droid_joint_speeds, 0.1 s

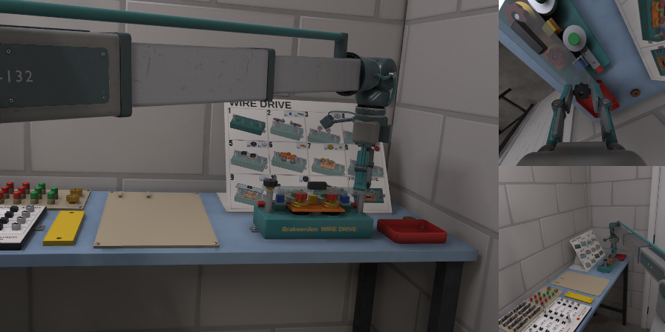R joints 55 92 238 238 0 -92 72, 587 -765 110, 0 0 -100, 80 -60 0, 32. Torso joints 679. Base. Camera -416 -306 331, 96 -20 -19, -19 -98 6

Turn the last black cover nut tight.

[0.00, 0.10, -0.004, -0.004, 0.00, -0.10, 0.00, 0.58, 0.001, 0.000, 0.000, 0.00]
